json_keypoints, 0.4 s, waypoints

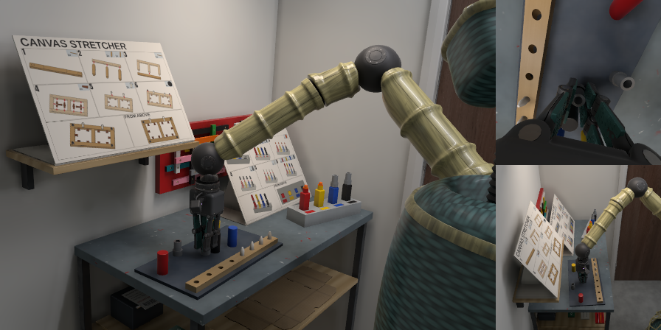R 741 21 851, 0 -1 -100, 97 24 -1, 16. Base. Camera -167 715 1368, 71 -65 -25, -66 -75 5
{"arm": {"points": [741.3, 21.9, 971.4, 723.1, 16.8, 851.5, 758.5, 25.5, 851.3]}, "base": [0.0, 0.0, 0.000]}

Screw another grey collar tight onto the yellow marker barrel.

{"arm": {"points": [742.6, -1.4, 1032.3, 732.7, -5.1, 912.3, 752.0, 0.9, 912.2]}, "base": [0.1, 0.0, 0.000]}
